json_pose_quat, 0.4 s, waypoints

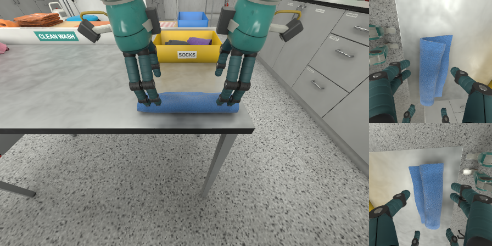R 453 -88 877, 15 9 -98, -99 0 -15, 82, tips 0 -50 146, 12 49 147, -12 49 147. L 452 70 877, 13 -10 -99, 99 1 13, 82, tips 0 50 146, 12 -49 147, -12 -49 147. Base. Head 0 48. Camera 187 0 1037, 67 0 -74, 0 -100 0
{"right": {"position": [0.453, -0.088, 0.877], "rotation": [0.086, -0.708, 0.700, -0.022], "gripper": 0.082, "thumb": [0.000, -0.050, 0.146], "index": [0.012, 0.049, 0.147], "middle": [-0.012, 0.049, 0.147]}, "left": {"position": [0.452, 0.070, 0.877], "rotation": [0.085, 0.704, 0.705, 0.011], "gripper": 0.082, "thumb": [0.000, 0.050, 0.146], "index": [0.012, -0.049, 0.147], "middle": [-0.012, -0.049, 0.147]}, "base": [0.000, 0.000, 0.000], "head": [0.000, 0.836]}

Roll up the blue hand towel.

{"right": {"position": [0.424, -0.087, 0.873], "rotation": [0.119, -0.707, 0.695, -0.053], "gripper": 0.086, "thumb": [0.000, -0.052, 0.146], "index": [0.012, 0.051, 0.147], "middle": [-0.012, 0.051, 0.147]}, "left": {"position": [0.424, 0.070, 0.873], "rotation": [0.118, 0.703, 0.700, 0.044], "gripper": 0.086, "thumb": [0.000, 0.052, 0.145], "index": [0.012, -0.051, 0.146], "middle": [-0.012, -0.051, 0.147]}, "head": [-0.001, 0.836]}
